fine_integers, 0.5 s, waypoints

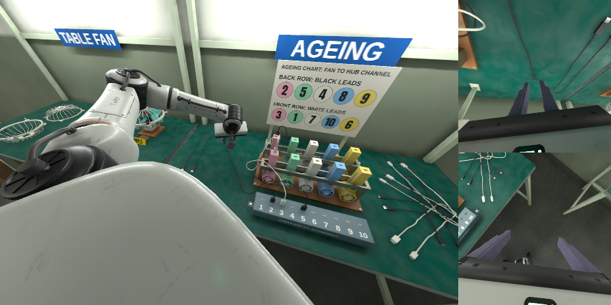R 385 -352 282, 24 -11 -97, -42 -91 0, 128. L 486 549 92, 27 48 -83, -87 49 0, 28. Base. Head 52 42. Camera 121 67 561, 45 59 -67, 79 -61 0
38519,-35232,28234,29881,-6593,3946,12800,48560,54916,9207,-13166,22541,4010,2783,0,0,0,9142,7342

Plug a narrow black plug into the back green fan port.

38493,-35282,28225,29877,-6596,3948,12800,51205,59463,2851,-13333,22423,4004,2783,-2,3,-2,9137,7341
